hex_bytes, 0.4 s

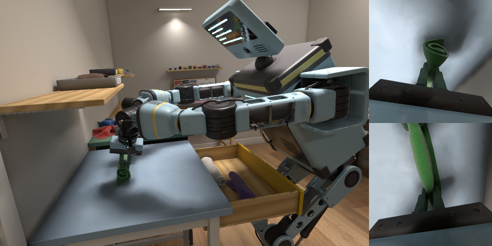R -273 350 883, -20 97 -11, -96 -22 -19, 13. L -247 353 748, -26 94 21, -96 -22 -19, 13. Base. Camera 1162, -1 25 97, 100 5 0

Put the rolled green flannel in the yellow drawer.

7EB7D87D3800800800E777E07D67D6800800800E57800800800
